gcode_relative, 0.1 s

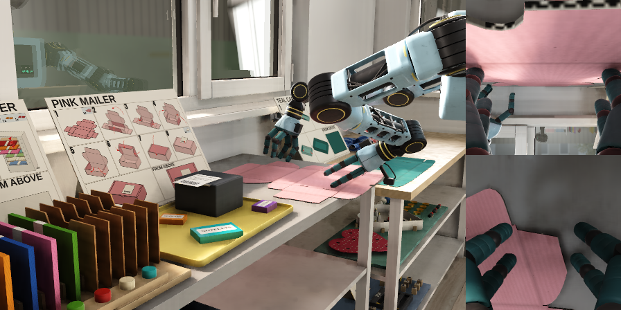R 667 -164 32, 25 27 -93, -22 -92 -33, 60, tips 19 -38 131, 19 38 131, -19 38 131, -19 -38 131. L 388 -27 28, 83 1 -55, -2 100 0, 112, tips 19 66 131, 19 -67 131, -19 -66 132, -19 66 131. Base. Camera -120 1267 344, 55 -81 -19, -83 -56 0

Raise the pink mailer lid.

T1 G91 G1 X0.3 Y2.4 Z-0.5 A0.0 B0.0 C0.0 S60.1
